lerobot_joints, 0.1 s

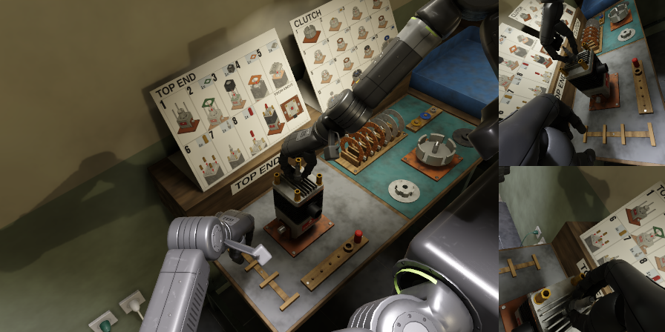R joints 133 12 -138 116 69 -26 83, 424 1 1085, 0 -1 -100, 82 57 -1, 13, tips 14 33 124, 24 62 125, 6 60 125, -10 43 56, -22 42 51. L joints 111 81 -110 129 103 -53 -16, 338 237 1092, 0 0 -100, -50 87 0, 13, tips 15 -27 124, 15 -67 125, 7 -44 74, -10 -40 66, -22 -39 59. Torso joints 392. Base. Camera -42 435 1787, 58 -37 -72, -62 -78 -10
{"right_j1.pos": 133.1, "right_j2.pos": 11.9, "right_j3.pos": -137.9, "right_j4.pos": 115.8, "right_j5.pos": 68.8, "right_j6.pos": -25.5, "right_j7.pos": 83.2, "right_grip.pos": 13, "right_thumb_x.pos": 14.3, "right_thumb_y.pos": 32.8, "right_thumb_z.pos": 124.0, "right_index_x.pos": 23.7, "right_index_y.pos": 61.7, "right_index_z.pos": 124.9, "right_middle_x.pos": 5.9, "right_middle_y.pos": 59.5, "right_middle_z.pos": 124.9, "right_ring_x.pos": -9.7, "right_ring_y.pos": 42.5, "right_ring_z.pos": 56.0, "right_little_x.pos": -21.9, "right_little_y.pos": 41.5, "right_little_z.pos": 50.9, "left_j1.pos": 111.2, "left_j2.pos": 80.8, "left_j3.pos": -109.7, "left_j4.pos": 128.9, "left_j5.pos": 102.7, "left_j6.pos": -52.8, "left_j7.pos": -15.8, "left_grip.pos": 13, "left_thumb_x.pos": 14.6, "left_thumb_y.pos": -27.4, "left_thumb_z.pos": 124.2, "left_index_x.pos": 15.1, "left_index_y.pos": -66.7, "left_index_z.pos": 125.4, "left_middle_x.pos": 6.5, "left_middle_y.pos": -43.7, "left_middle_z.pos": 74.4, "left_ring_x.pos": -10.3, "left_ring_y.pos": -40.4, "left_ring_z.pos": 66.0, "left_little_x.pos": -21.7, "left_little_y.pos": -39.5, "left_little_z.pos": 59.2, "t1.pos": 392.1, "forward.pos": 0.0, "left.pos": 0.0, "turn_left.pos": 0.0}

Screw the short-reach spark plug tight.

{"right_j1.pos": 128.8, "right_j2.pos": 10.0, "right_j3.pos": -129.6, "right_j4.pos": 116.2, "right_j5.pos": 69.3, "right_j6.pos": -48.4, "right_j7.pos": 104.0, "right_grip.pos": 0, "right_thumb_x.pos": 17.9, "right_thumb_y.pos": 59.4, "right_thumb_z.pos": 113.1, "right_index_x.pos": 21.4, "right_index_y.pos": 48.9, "right_index_z.pos": 120.0, "right_middle_x.pos": 5.4, "right_middle_y.pos": 48.7, "right_middle_z.pos": 119.9, "right_ring_x.pos": -9.8, "right_ring_y.pos": 42.8, "right_ring_z.pos": 56.0, "right_little_x.pos": -21.6, "right_little_y.pos": 41.6, "right_little_z.pos": 50.8, "left_j1.pos": 111.1, "left_j2.pos": 80.9, "left_j3.pos": -109.8, "left_j4.pos": 128.7, "left_j5.pos": 102.8, "left_j6.pos": -52.7, "left_j7.pos": -16.1, "left_grip.pos": 13, "left_thumb_x.pos": 14.6, "left_thumb_y.pos": -27.6, "left_thumb_z.pos": 124.2, "left_index_x.pos": 15.3, "left_index_y.pos": -66.5, "left_index_z.pos": 125.0, "left_middle_x.pos": 5.7, "left_middle_y.pos": -43.9, "left_middle_z.pos": 74.2, "left_ring_x.pos": -10.3, "left_ring_y.pos": -40.4, "left_ring_z.pos": 66.1, "left_little_x.pos": -21.3, "left_little_y.pos": -39.5, "left_little_z.pos": 58.5, "t1.pos": 392.8, "forward.pos": 0.0, "left.pos": 0.1, "turn_left.pos": 0.0}
